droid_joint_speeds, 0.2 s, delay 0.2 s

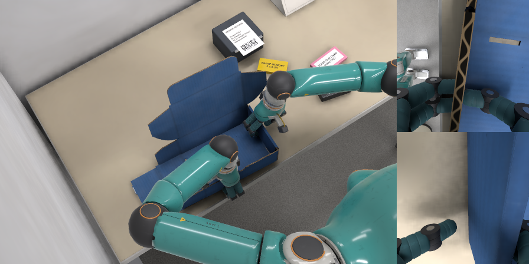R joints 77 25 -56 86 -120 88 161, 508 26 822, 13 15 -98, 4 99 15, 24, tips 0 -16 131, 12 26 145, -12 26 142. L joints 88 66 -90 116 -101 68 72, 415 206 799, 1 0 -100, 100 2 1, 0, tips 0 7 127, 12 -9 129, -12 -10 128. Torso joints 451. Base. Camera -159 493 2315, 44 -18 -88, -52 -85 -9

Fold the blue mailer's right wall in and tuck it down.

[0.06, -0.12, -0.04, -0.13, -0.03, 0.01, 0.01, 0.85, 0.000, 0.000, 0.000, 0.000, 0.000, 0.000, 0.000, 0.000, 0.000, 0.00, 0.01, 0.00, 0.00, 0.00, 0.00, 0.00, 1.00, 0.000, 0.000, 0.000, 0.000, 0.000, 0.000, 0.000, 0.000, 0.000, 0.000, 0.000, 0.000, 0.00]
